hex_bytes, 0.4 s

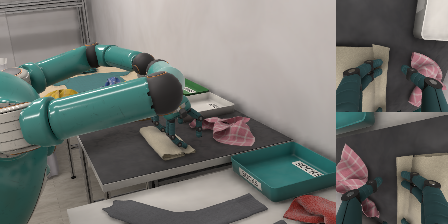R 31 467 1197, 33 94 12, -88 35 -32, 40, tips 0 -29 145, 12 28 147, -12 28 147. L -21 468 1341, 32 94 12, 88 -35 32, 40, tips 0 29 145, 12 -28 147, -12 -28 146. Base. Camera 498, -2 30 95, 100 8 0

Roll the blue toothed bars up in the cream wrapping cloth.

7FE78C83682F7F180EAED80080080080080080080080080080686E8317DB7FB7FEAE4800800800800800800800800800800800800
